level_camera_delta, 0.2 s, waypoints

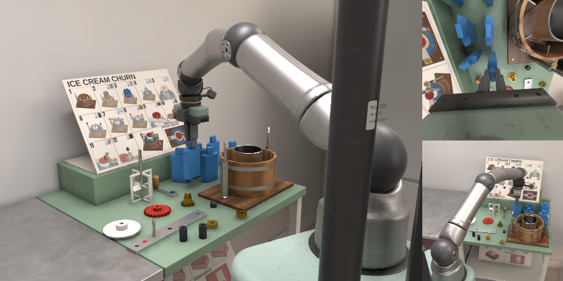R -64 359 1250, 0 100 0, 74 0 -67, 11. Base. Camera 512, 0 27 96, 100 1 0

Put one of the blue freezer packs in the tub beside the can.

R511458493500475500489 B500500500
